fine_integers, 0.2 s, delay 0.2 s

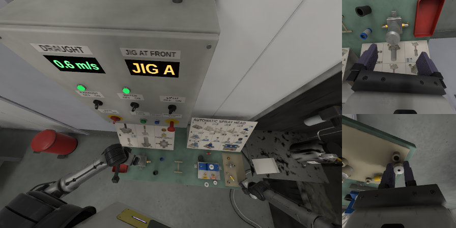R 277 -480 27, 0 0 -100, -71 -70 0, 23. L 196 265 245, 0 0 -100, 0 100 0, 94. Base. Camera 218 20 938, 41 14 -90, 32 -95 0
27718,-48032,2722,28987,-12093,7,2332,19559,26464,24546,-25,31409,-35,9400,0,0,0

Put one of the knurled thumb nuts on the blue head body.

29344,-42729,6409,30673,-6865,-15,1197,19569,26425,24543,-25,31408,-40,9400,2,1,0
